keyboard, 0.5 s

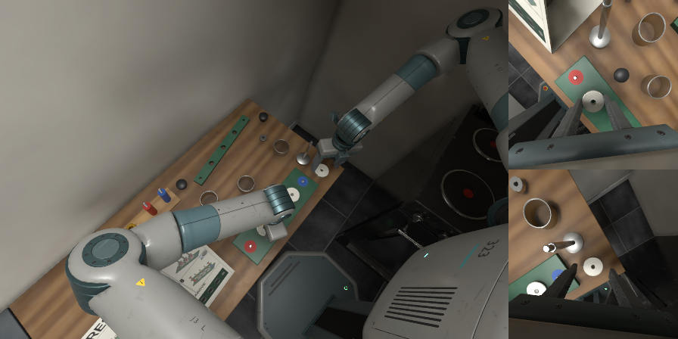R 308 829 399, 0 100 0, 99 0 16, 77. L 83 816 172, 0 100 0, -33 0 94, 52. Base. Camera 876, 5 91 41, 100 -6 0

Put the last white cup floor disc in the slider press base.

R> a1 s1 L> a2 s1 x10
